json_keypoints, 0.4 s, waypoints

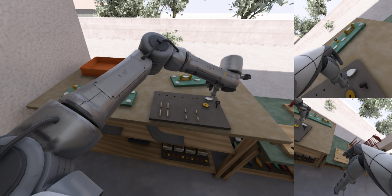R 501 -452 254, 0 0 -100, 100 0 0, 104, tips 9 -10 133, 25 112 135, 7 113 135, -11 113 131. L 803 -14 74, -1 1 -100, -94 -34 0, 18, tips 16 -27 122, 17 -75 124, 7 -47 80, -11 -43 71. Base. Head 29 39. Camera 129 40 481, 68 38 -63, 49 -87 0
{"right": {"points": [501.3, -452.7, 373.9, 439.3, -452.4, 254.0, 563.0, -452.5, 253.8], "thumb": [8.8, -10.0, 133.1], "index": [24.9, 112.2, 134.9], "middle": [6.5, 112.7, 135.3], "ring": [-11.4, 113.1, 131.3]}, "left": {"points": [804.0, -14.2, 193.5, 785.5, -20.0, 73.6, 821.1, -7.2, 73.5], "thumb": [15.8, -26.8, 122.0], "index": [17.3, -75.1, 123.7], "middle": [6.9, -46.7, 79.9], "ring": [-10.8, -43.4, 71.3]}, "base": [0.0, 0.0, 0.000], "head": [0.513, 0.674]}

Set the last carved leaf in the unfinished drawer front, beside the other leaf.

{"right": {"points": [501.5, -452.4, 373.9, 439.5, -452.2, 254.0, 563.2, -452.3, 253.8]}, "left": {"points": [805.1, -16.9, 143.3, 787.1, -23.3, 23.3, 822.7, -10.8, 23.2], "thumb": [15.9, -26.6, 122.0], "index": [17.3, -75.2, 123.7], "middle": [6.9, -46.7, 80.0], "ring": [-10.8, -43.4, 71.4]}, "head": [0.511, 0.675]}
